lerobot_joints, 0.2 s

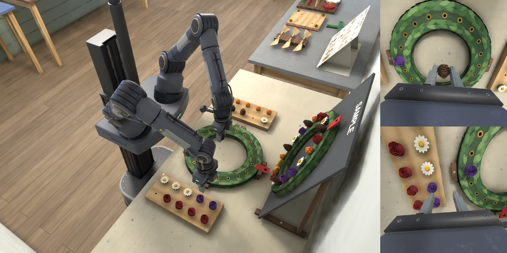R joints 5 39 3 92 -28 51 19, 509 -241 102, 0 1 -100, 6 100 1, 47. L joints -30 46 -2 95 -22 50 44, 449 5 117, 0 1 -100, 0 100 1, 30. Torso joints 531. Base. Camera 825 -770 1105, -39 56 -73, 85 53 -5
{"right_j1.pos": 5.3, "right_j2.pos": 39.1, "right_j3.pos": 3.3, "right_j4.pos": 92.3, "right_j5.pos": -28.4, "right_j6.pos": 51.0, "right_j7.pos": 19.3, "right_grip.pos": 42, "left_j1.pos": -29.6, "left_j2.pos": 46.5, "left_j3.pos": -2.0, "left_j4.pos": 95.3, "left_j5.pos": -22.0, "left_j6.pos": 50.2, "left_j7.pos": 44.1, "left_grip.pos": 27, "t1.pos": 531.0, "forward.pos": 0.0, "left.pos": 0.0, "turn_left.pos": 0.0}

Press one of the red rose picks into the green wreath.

{"right_j1.pos": 10.2, "right_j2.pos": 41.0, "right_j3.pos": 4.1, "right_j4.pos": 85.8, "right_j5.pos": -27.9, "right_j6.pos": 53.9, "right_j7.pos": 14.6, "right_grip.pos": 42, "left_j1.pos": -35.3, "left_j2.pos": 51.2, "left_j3.pos": -1.0, "left_j4.pos": 90.6, "left_j5.pos": -20.6, "left_j6.pos": 51.8, "left_j7.pos": 49.2, "left_grip.pos": 17, "t1.pos": 532.6, "forward.pos": 0.2, "left.pos": 0.1, "turn_left.pos": 0.0}
